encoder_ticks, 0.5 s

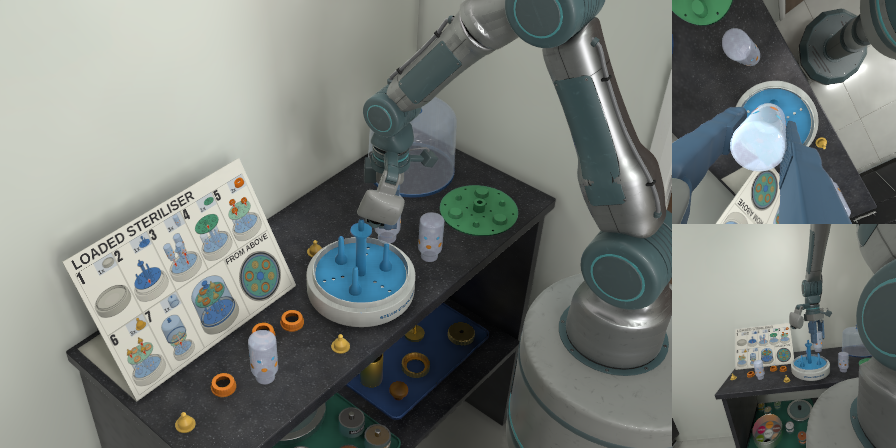R joints 1 22 121 -1 37 -35, 480 -8 1008, 0 -1 -100, -57 82 -1, 47. Torso joints 246. Base. Camera -221 1066 2101, 46 -60 -65, -80 -60 -1
2057,2299,3425,2041,2463,1650,47,246,0,0,2048

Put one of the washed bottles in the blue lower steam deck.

2057,2335,3430,2040,2423,1656,44,246,0,0,2048
